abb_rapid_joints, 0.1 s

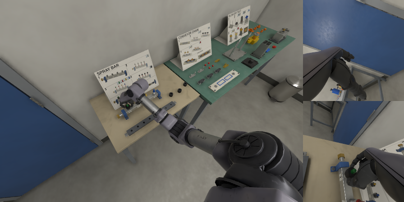R joints 26 13 82 33 -78 -36, 599 -310 939, 0 -2 -100, 82 57 -1, 19, tips 15 23 125, 23 70 126, 5 44 73, -11 41 65, -27 38 59. L joints -10 24 110 154 41 -161, 503 376 929, 42 55 -72, -89 9 -45, 96, tips 15 12 123, 26 -105 124, 5 -106 125, -16 -106 122, -40 -102 103. Torso joints 554. Base. Head -53 56. Camera 203 -57 1655, 34 -45 -83, -80 -60 0
T_ROB_R: MoveAbsJ [26.2,13.2,81.6,33.2,-77.9,-36.1], vmax, fine, tool0;
T_ROB_R: g_MoveTo 18.9;
T_ROB_R: Set_thumb [14.6,22.8,124.7];
T_ROB_R: Set_index [22.5,70.0,125.7];
T_ROB_R: Set_middle [5.0,43.6,73.4];
T_ROB_R: Set_ring [-11.4,40.5,65.3];
T_ROB_R: Set_little [-27.1,37.8,58.8];
T_ROB_L: MoveAbsJ [-9.9,24.1,110.0,154.1,41.1,-160.7], vmax, fine, tool0;
T_ROB_L: g_MoveTo 96.0;
T_ROB_L: Set_thumb [15.0,12.0,123.1];
T_ROB_L: Set_index [25.9,-105.4,124.4];
T_ROB_L: Set_middle [5.0,-106.2,125.3];
T_ROB_L: Set_ring [-16.1,-106.3,121.7];
T_ROB_L: Set_little [-39.7,-102.0,103.2];
Set_torso [553.7];
Set_base [0.0,0.0,0.0];
Set_head [-52.9,56.1];

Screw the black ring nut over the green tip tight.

T_ROB_R: MoveAbsJ [35.6,15.4,67.6,46.3,-88.5,-64.0], vmax, fine, tool0;
T_ROB_R: g_MoveTo 19.1;
T_ROB_R: Set_thumb [14.7,22.6,124.7];
T_ROB_R: Set_index [22.3,69.5,125.7];
T_ROB_R: Set_middle [5.0,43.2,73.9];
T_ROB_R: Set_ring [-11.5,40.4,65.7];
T_ROB_R: Set_little [-27.1,37.7,59.1];
T_ROB_L: MoveAbsJ [-9.8,24.1,109.9,154.1,41.1,-160.7], vmax, fine, tool0;
Set_base [0.0,0.1,0.0];
